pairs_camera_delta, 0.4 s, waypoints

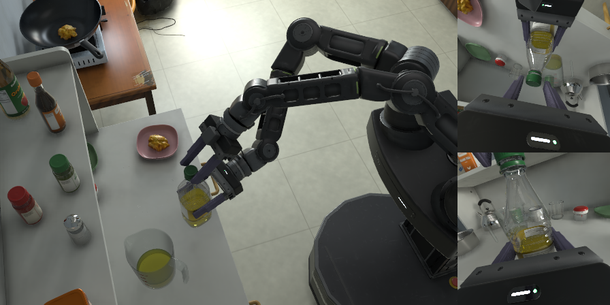R -109 139 1363, -81 56 -16, -56 -67 48, 72. L -95 45 1245, -62 68 39, 47 72 -51, 50. Camera 2048, -1 -57 -82

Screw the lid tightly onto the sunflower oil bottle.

R: position x=+0 y=+0 z=+0 rotation rx=+0.0 ry=-0.1 rz=+0.0 grip=-5 | L: position x=+1 y=-1 z=+3 rotation rx=-0.9 ry=-5.5 rz=-7.6 grip=-38
